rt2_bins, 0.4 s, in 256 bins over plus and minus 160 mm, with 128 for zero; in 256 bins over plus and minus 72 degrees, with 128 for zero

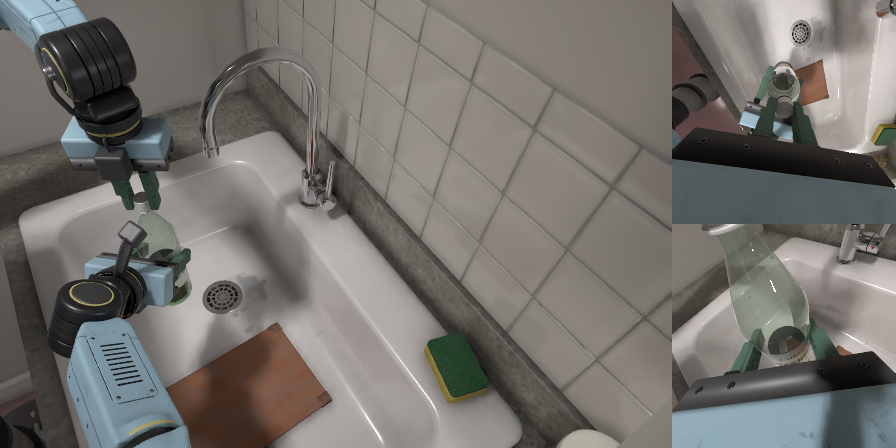R 408 10 100, 55 65 -52, 76 -64 1, 58. L 404 8 229, 1 -1 -100, 87 -50 1, 23. Camera 365 -490 709, 39 52 -76, 84 -53 7

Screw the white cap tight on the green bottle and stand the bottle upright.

0 128 128 128 128 128 128 134 128 128 128 128 128 58 255
